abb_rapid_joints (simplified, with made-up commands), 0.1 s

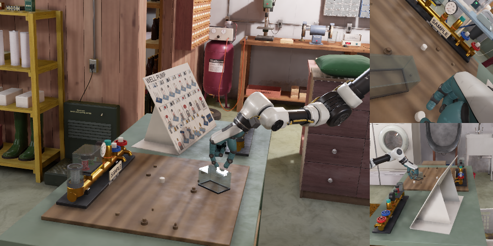R joints 15 37 78 10 -68 45, 480 -561 934, 0 0 -100, 67 -75 0, 6, tips 16 31 123, 16 60 124, 7 43 72, -10 40 64, -22 39 58. Torso joints 446. Base. Camera 1609 318 1482, -70 -65 -28, -69 72 4
MoveAbsJ [15.3,36.8,78.1,10.0,-68.1,44.8], v10, fine, tool0;
g_MoveTo 6.0;
Set_thumb [15.7,30.7,123.2];
Set_index [16.3,60.2,123.8];
Set_middle [6.5,43.1,72.3];
Set_ring [-10.0,40.0,64.1];
Set_little [-21.6,39.0,58.0];
Set_torso [445.7];
Set_base [0.0,0.0,0.0];

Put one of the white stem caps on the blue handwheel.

MoveAbsJ [15.2,36.4,77.4,9.5,-67.1,45.0], v60, fine, tool0;
g_MoveTo 13.9;
Set_thumb [15.2,26.1,125.0];
Set_index [15.1,67.5,125.4];
Set_middle [5.7,43.2,73.9];
Set_ring [-10.6,40.1,65.8];
Set_little [-21.4,38.4,59.3];
Set_base [0.0,0.1,0.0];
